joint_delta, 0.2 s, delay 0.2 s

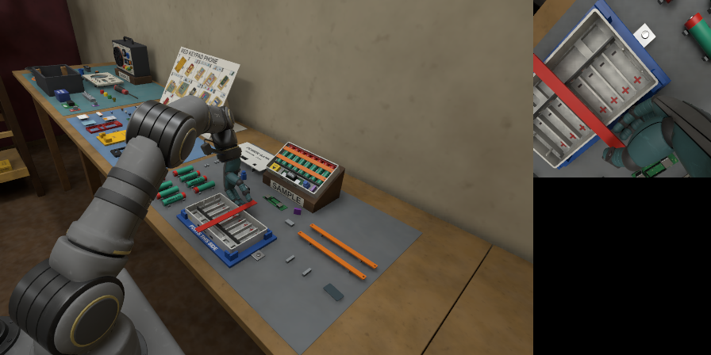R joints -18 44 21 71 -37 87 -46, 474 133 42, 0 -91 -41, 0 41 -91, 22, tips 13 23 105, 18 57 105, 4 57 106. Torso joints 469. Base. Camera 52 -359 508, 60 61 -52, 73 -68 6

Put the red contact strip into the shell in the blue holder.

R505496499510500493500498t500503500i500497500m500497500 B500500500
